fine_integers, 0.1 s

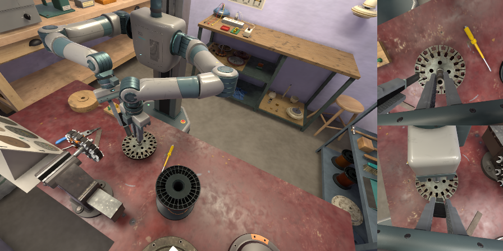R 593 198 129, 14 41 -90, 89 -45 -6, 25. L 612 288 102, 0 0 -100, 24 97 0, 18. Base. Camera 961 637 747, -62 -22 -75, -46 88 13
59272,19778,12949,-24067,-14686,-4951,2517,61160,28846,10248,-3762,-31155,-34,1835,0,0,0

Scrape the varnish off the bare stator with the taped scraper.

58059,19988,12854,-24834,-13689,-5007,1578,61171,28863,10237,5373,-30903,-5,0,2,10,-2
